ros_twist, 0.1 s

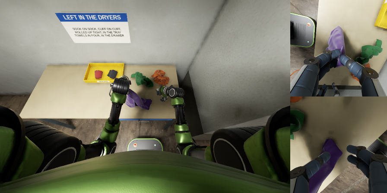R 500 -128 1021, 13 11 -99, -76 -63 -17, 34, tips 0 -26 145, 12 25 147, -12 25 147. L 478 131 1157, 14 2 -99, 98 12 14, 0, tips 0 10 147, 12 -5 148, -12 -8 148. Base. Head 0 63. Camera 96 0 1814, 45 0 -89, 0 -100 0

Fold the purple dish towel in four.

right_twist: {linear: {x: -0.009, y: -0.015, z: -0.012}, angular: {x: 0.04, y: -0.04, z: 0.09}}
right_gripper: {position: 0.034}
right_thumb: {thumb_x: 0.000, thumb_y: 0.000, thumb_z: 0.000}
right_index: {index_x: 0.000, index_y: 0.000, index_z: 0.000}
right_middle: {middle_x: 0.000, middle_y: 0.000, middle_z: 0.000}
left_twist: {linear: {x: 0.018, y: 0.005, z: 0.022}, angular: {x: 0.00, y: -0.12, z: 0.00}}
left_gripper: {position: 0.000}
left_thumb: {thumb_x: 0.000, thumb_y: 0.000, thumb_z: 0.000}
left_index: {index_x: 0.000, index_y: 0.000, index_z: 0.000}
left_middle: {middle_x: 0.000, middle_y: 0.000, middle_z: 0.000}
cmd_vel: {linear: {x: 0.000, y: 0.000}, angular: {z: 0.00}}
head: {pan: 0.00, tilt: 0.00}
